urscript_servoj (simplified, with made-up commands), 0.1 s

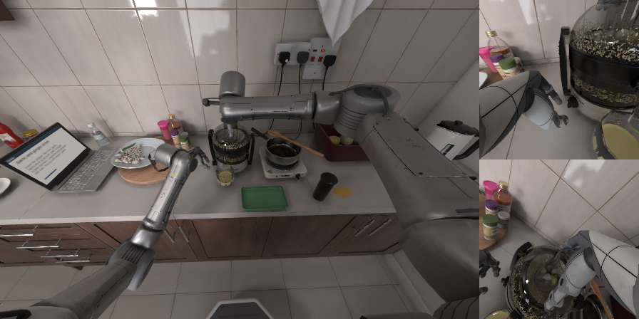R joints 89 34 -80 92 56 -75 82, 745 10 226, 2 0 -100, 100 1 2, 104, tips 8 -12 132, 25 113 135, 6 114 134, -12 113 131. L joints 27 13 -15 103 20 -77 48, 698 125 53, 8 -50 -86, -99 -15 -1, 15, tips 15 -29 134, 17 -72 136, 6 -47 80, -11 -44 71. Torso joints 795. Base. Head -3 43. Camera 136 -4 599, 73 -4 -68, -5 -100 0
right: servoj([1.5562, 0.5918, -1.3989, 1.6115, 0.9694, -1.3122, 1.4366])
right: rq_move(0)
right: set_thumb([0.008, -0.012, 0.132])
right: set_index([0.025, 0.113, 0.135])
right: set_middle([0.006, 0.114, 0.134])
right: set_ring([-0.012, 0.113, 0.131])
left: servoj([0.4705, 0.2259, -0.2637, 1.7982, 0.3488, -1.3353, 0.8357])
left: rq_move(219)
left: set_thumb([0.015, -0.029, 0.134])
left: set_index([0.017, -0.072, 0.136])
left: set_middle([0.006, -0.047, 0.080])
left: set_ring([-0.011, -0.044, 0.071])
set_torso([0.795])
set_base([0.000, 0.000, 0.0000])
set_head([-0.0508, 0.7491])

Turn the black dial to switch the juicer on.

right: servoj([1.5460, 0.5856, -1.4029, 1.5992, 0.9800, -1.3043, 1.4296])
right: rq_move(23)
right: set_thumb([0.009, -0.010, 0.133])
right: set_index([0.025, 0.112, 0.135])
right: set_middle([0.006, 0.112, 0.136])
left: servoj([0.4735, 0.2261, -0.2630, 1.7947, 0.3504, -1.3358, 0.8355])
left: set_index([0.016, -0.073, 0.136])
left: set_middle([0.006, -0.047, 0.081])
left: set_ring([-0.011, -0.044, 0.072])
